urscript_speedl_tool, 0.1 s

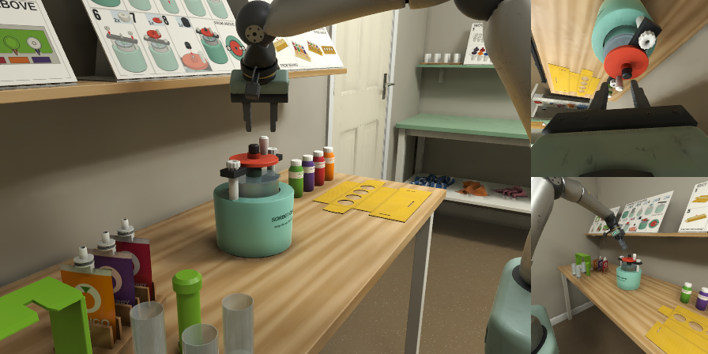R -10 141 908, 2 87 50, -100 0 4, 40. Camera 424, 0 27 96, 100 0 0

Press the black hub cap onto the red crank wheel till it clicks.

speedl(in_tool([0.033, -0.175, -0.087, 0.00, 0.00, 0.00]), a=5)
rq_move(162)
